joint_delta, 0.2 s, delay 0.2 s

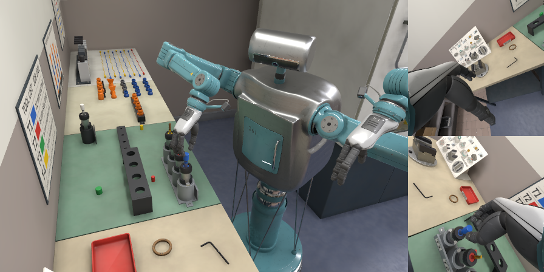R joints 128 24 -97 112 78 -79 82, 497 -32 1054, 0 0 -100, 99 14 0, 27, tips 15 26 125, 24 68 125, 6 68 125. L joints 38 90 32 120 102 -109 32, 339 412 1181, 0 0 -100, -100 0 0, 96, tips 15 12 123, 21 -106 124, 4 -106 125. Torso joints 235. Base. Camera 980 618 1604, -56 -65 -52, -77 63 4

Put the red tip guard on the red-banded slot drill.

R486577534492538555301497t500501500i500498500m500498500
